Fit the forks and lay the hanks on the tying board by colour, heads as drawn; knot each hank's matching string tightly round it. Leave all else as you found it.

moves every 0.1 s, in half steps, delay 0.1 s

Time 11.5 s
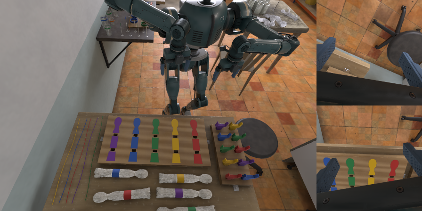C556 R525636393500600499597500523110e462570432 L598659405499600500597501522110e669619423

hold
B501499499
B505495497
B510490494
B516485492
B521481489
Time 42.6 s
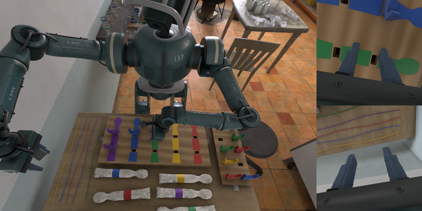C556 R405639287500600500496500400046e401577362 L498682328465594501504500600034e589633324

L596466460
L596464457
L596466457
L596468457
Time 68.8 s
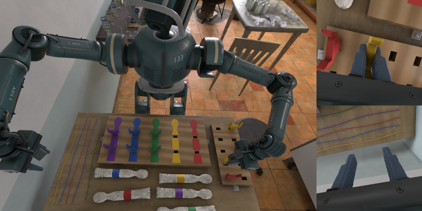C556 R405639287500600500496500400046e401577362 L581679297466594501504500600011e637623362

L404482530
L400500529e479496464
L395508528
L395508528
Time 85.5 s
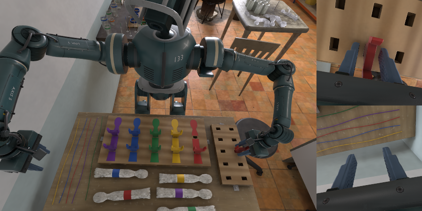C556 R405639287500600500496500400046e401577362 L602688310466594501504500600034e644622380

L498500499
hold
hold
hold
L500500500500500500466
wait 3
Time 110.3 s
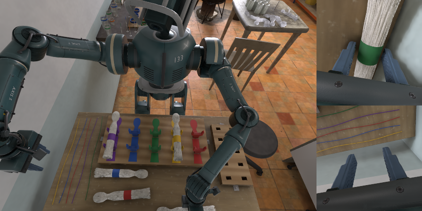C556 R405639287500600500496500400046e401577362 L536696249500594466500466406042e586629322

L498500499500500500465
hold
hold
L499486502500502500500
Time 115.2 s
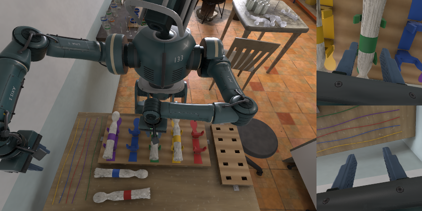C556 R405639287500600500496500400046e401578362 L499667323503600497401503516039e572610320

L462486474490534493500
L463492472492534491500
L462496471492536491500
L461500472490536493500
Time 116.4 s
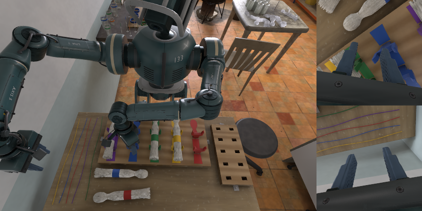C556 R405639287500600500496500400046e401578362 L474666306509596473443527577039e544607324

L464520475492534494500
L464522478490534493500
L464524478490536493500
L467526477492536491500
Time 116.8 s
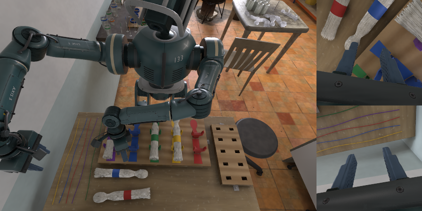C556 R405639287500600500496500400046e401578362 L466671300506594465466535587039e537609326

L469530479493534492500
L472532481492534494500
L475534483492532494500
L481526488494526495500
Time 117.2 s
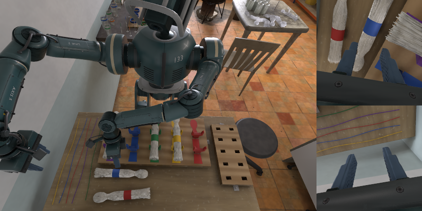C556 R405639287500600500496500400046e401578362 L459677296502591459491541591039e532613329

L492512494497512498500
hold
hold
B500501500
B500507500
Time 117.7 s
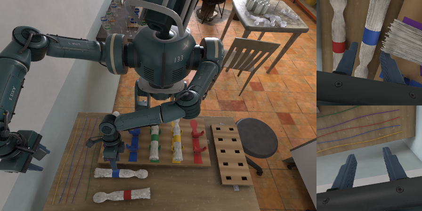C556 R405639287500600500496500400046e401578362 L457681294499590456503544590039e530615329

B500515500
B499523500
B498529500
B498531500
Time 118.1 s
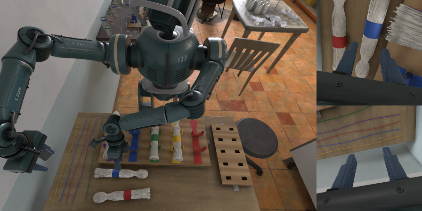C556 R410639287500600500496500400046e407578362 L463681294499590456503544590039e536615329

B499532500
B499530500
B499526500
B499519500
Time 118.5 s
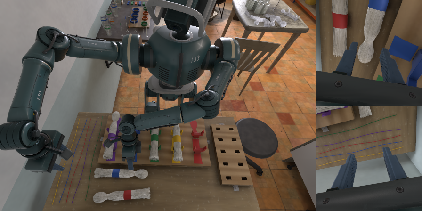C556 R424639287500600500496500400046e420578362 L476680294499590456503544590039e549615329

B499512500
hold
hold
hold
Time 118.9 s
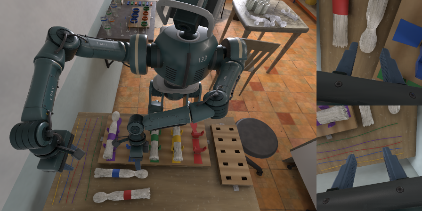C556 R430639287500600500496500400046e426578362 L482680294499590456503544590039e555615329

hold
hold
hold
hold
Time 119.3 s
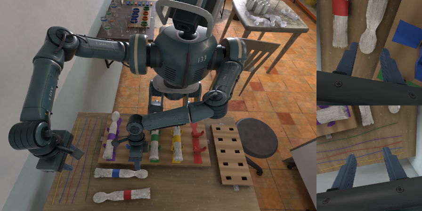C556 R430639287500600500496500400046e426578362 L482680294499590456503544590039e555615329

R500504523 L500472500
R502506547 L504446501502500501500
R504506561 L532436504504500508500
R504508564 L564442509508502516500
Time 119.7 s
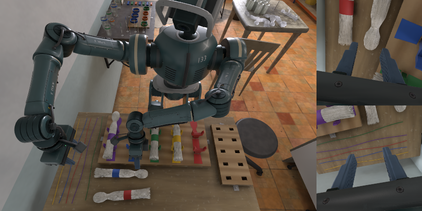C556 R430640294500600500496500400046e423577367 L482673295498590457503543590039e556612329

R507510563 L587452508510502520500
R504508564 L594464512513502520500
R501508564 L596472513513504520500
R501508564 L599474512513504520500
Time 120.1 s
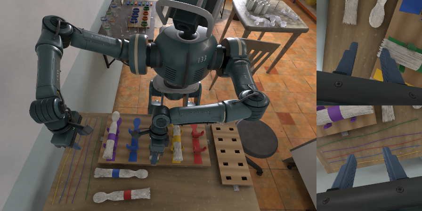C556 R431642308500600500496500400046e416578379 L501664297484592463498537593039e580605322

R504508564 L599478512513502520500
R504508564 L602478512513502520500
R503508565 L600480514513502520500
R503510562 L599480512513502520500
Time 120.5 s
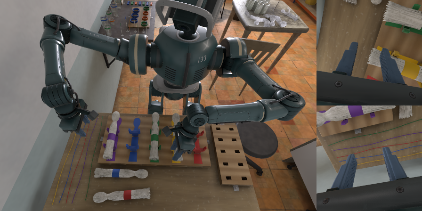C556 R431644321500600500496500400046e410583392 L522658299470591471496529596039e610606322

R503508555e474554543 L599482512511502518500
R503506545e479552534 L600482511511504518500
R501504526e490528520 L600484511513504520500
L600484511513502520500
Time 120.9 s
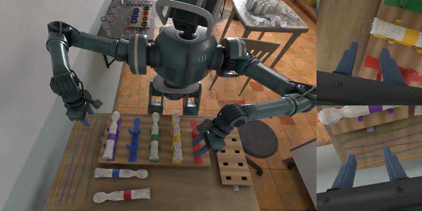C556 R432645332500600499496499400046e405594402 L543654302456588480494520598039e636610333

L600486511511502518500
R500500500 L600486511511504518500
L602488512511502521500
L602488512511502521500
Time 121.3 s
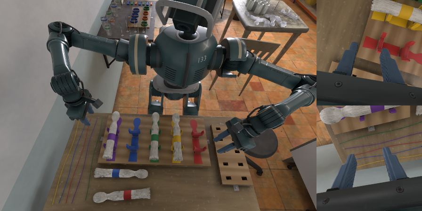C556 R432646332500600500496500400046e405594402 L565650304443581487494511599039e655616351

L600492511511504518500
R500500500 L594496509509504517500
L578500509509502514500
L555504507507502510500
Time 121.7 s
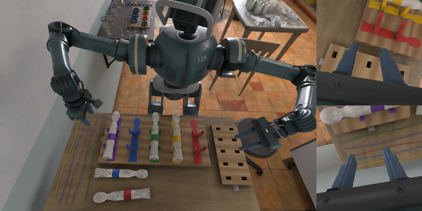C556 R432646332500600500496500400046e405594402 L586649306432573494494503600039e665619369

L530504503504502505500
hold
hold
hold
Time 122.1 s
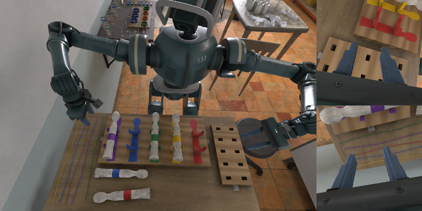C556 R432646332500600500496500400046e405594402 L591650307429571497495500600039e667619374

hold
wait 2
R499500502
R496502502500502497500
R496504502500504497500
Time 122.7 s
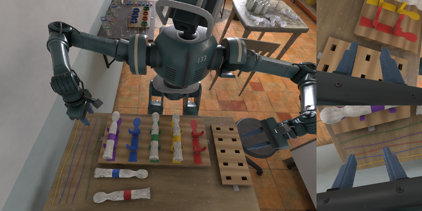C556 R432646333500600500496500400046e405594402 L591650307430571497495500600039e667619374

R495506504498504496500e498510506
R495506504499506494500e496512512
R495508504499506494500
R495510504499508494500
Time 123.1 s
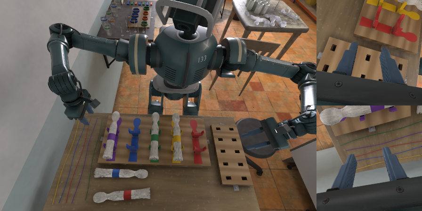C556 R430647333504600499492500400046e404597404 L591650307430571497495500600039e667619374

R496510502499508492500
R498512503497508490500e496526509
R500514503499506492500e494530508
R503516500500506490500e493534502
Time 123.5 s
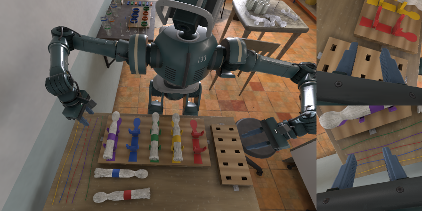C556 R430649334510600498486499401046e403601406 L591650307430571497495500600039e667619374

R505518496500504490500e494530501
R510518493498504489500e495534496
R516518492498502489500e495536494
R518518489500502490500e494534491
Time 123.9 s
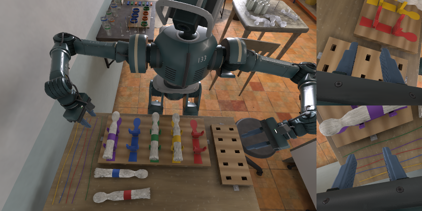C556 R431653333518598497483500401046e402608407 L591650307430571497495500600039e667619374

R520516487500500490500e496528482
R525514484500498490500e497528478
R528512483500496493500
R529512482502496494500
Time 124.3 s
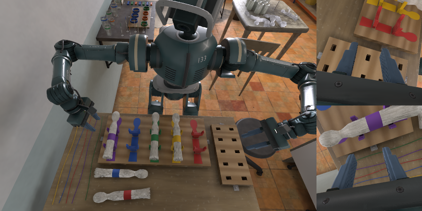C556 R436656330525597497484501401046e401615403 L591650307430571497495500600039e667620374

R530508480501494496500
R531504479500494497500
R531502479500492500500
R527500481502492501500
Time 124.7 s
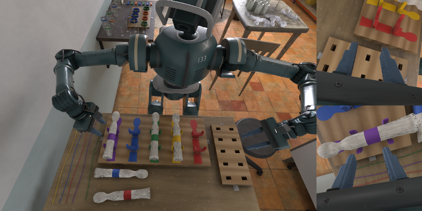C556 R443658326527596499488502401046e401622396 L591650307430571497495500600039e667620374

R525498481502492504500e505498461
R522494481501494506500
R519490482498494509500e503474470
R516492482500494510500
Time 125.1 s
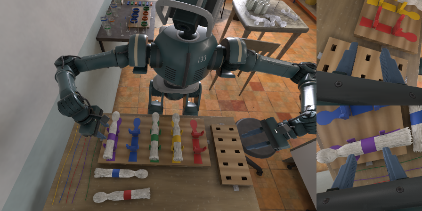C556 R448657322524597501494503400046e402624387 L591650307430571497495500600039e667619374

R509488484500496510500
R507490488500496510500
R504488488499496512500
R500488490500498513500
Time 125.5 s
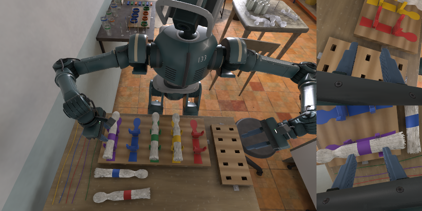C556 R450655319516599502497502400046e404622380 L591650307430571497495500600039e667619374

R497488490500500513500
R494488491499500512500
R493488492497500510500
R494488495498500509500
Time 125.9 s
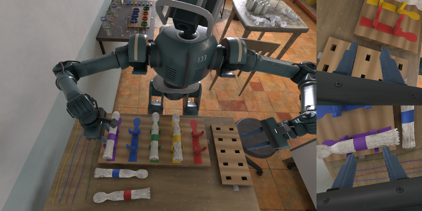C556 R449652317508600501497501400046e406622375 L591650307430571497495500600039e667619374

R492488497498500509500e499382522 Le501500498
R492490497500502507500e503340532
R486492499500504507500e503362535 Le502496501
R478492503500508507500e503394535
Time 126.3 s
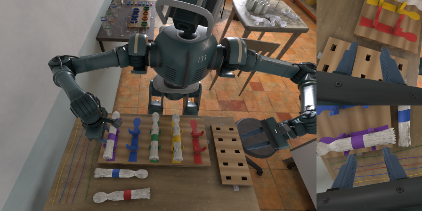C556 R450651315502600501500501400046e406614374 L591650307430571497495500600039e667620374

R475488503e503426530
Re501464518
hold
hold
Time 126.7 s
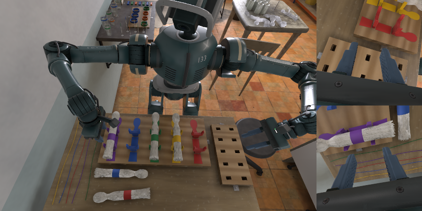C556 R447649316500600500496500400046e407600378 L591650307430571497495500600039e667619374

hold
R506504479504500501500
R513512457510500500500
R520538440513500500500
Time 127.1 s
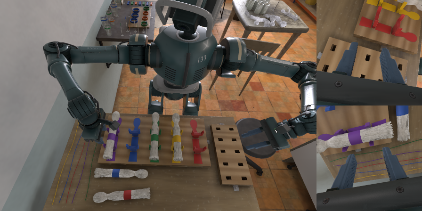C556 R448650313500600502496502400046e408599376 L591649307430571496495500600039e667618374

R523564434516500499500
R521578430516498499500
R522582429516498499500
R523582430516500499500
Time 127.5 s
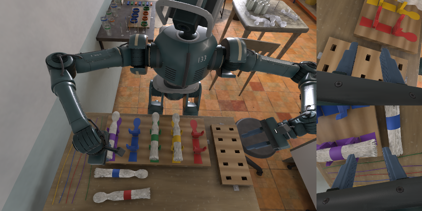C556 R453663298500599514497514401046e417599359 L591650307430571497495500600039e667618374

R522576431514500498500
R519562442511500498500
R514546455507500500500
R508524476504500501500
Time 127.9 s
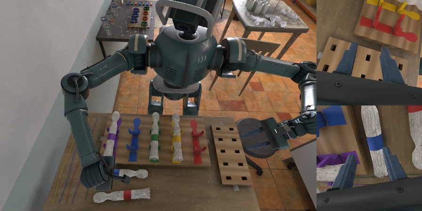C556 R457678285501597525497525403046e431607342 L591650307430571497495500600039e667618374

hold
hold
hold
R498520506
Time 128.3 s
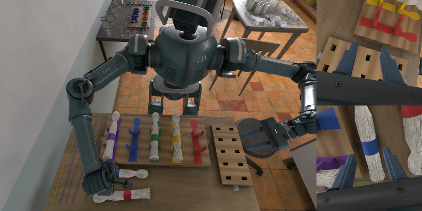C556 R458680283501597526497526404046e435609338 L591650307430571497495500600039e667618374

R499540512
R498556516500498500500e493518502
R499558517e495514504
R501552516
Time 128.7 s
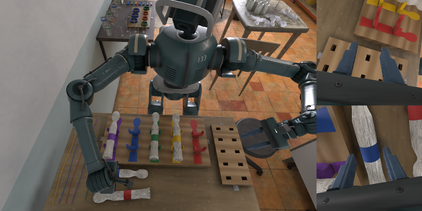C556 R457689286501597526498526403046e434612339 L591649307430571497495500600039e667618374

R500542513
R501522506
hold
hold
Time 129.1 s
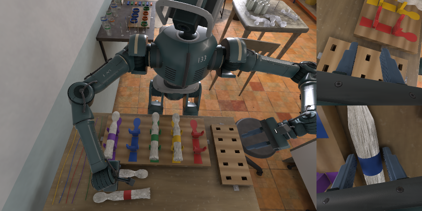C556 R458696288501597526498526403046e433615339 L591650307430571497495500600039e667618374

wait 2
R500500500500500500460
R500500500500500500460
R500500500500500500460
R500500500500500500465
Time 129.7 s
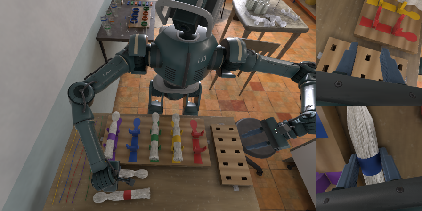C556 R458696288501597526498526403035e433615339 L591650307430571497495500600039e667618374

R500496500
R500476500498496499500
R500452500498492499500
R499442502497480498500
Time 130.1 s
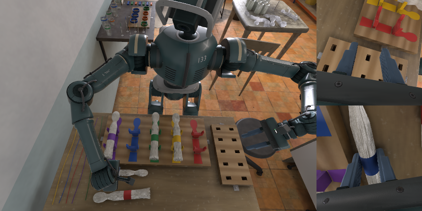C556 R458693288500597525500525403026e433614339 L591650307430571497495500600039e667619374

R500442503495468496500
R502446507496462495500
R506446512496462495500
R509448517495462494500
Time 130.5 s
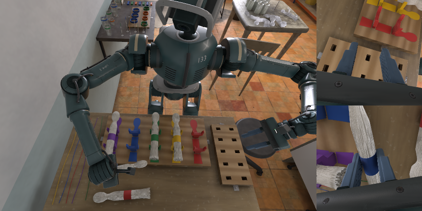C556 R458681289498597522523522405025e430608342 L591650307430571497495500600039e667618374

R510450520495462494500
R511456526496464495500
R514460531495464496500
R516464535495462496500e481480525
